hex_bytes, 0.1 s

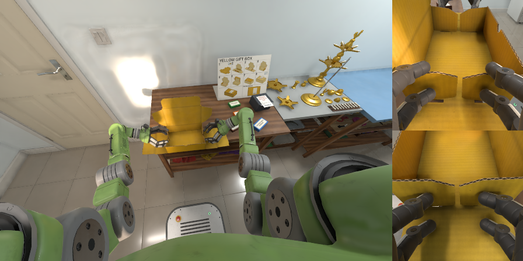R 71 697 451, -76 64 -9, -11 0 99, 51, tips 18 -35 146, 18 32 146, -18 36 146, -18 -36 146. L -186 677 426, 92 39 10, 10 1 -99, 64, tips 19 40 147, 18 -40 146, -18 -35 146, -18 37 146. Base. Head -8 55. Camera 1516, 0 82 57, 100 0 0

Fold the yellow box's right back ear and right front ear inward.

8008008008008008008AF8008008008008008008008008008008008008028028167FD8487FE801800800800800800800800800800800800800800800800800800
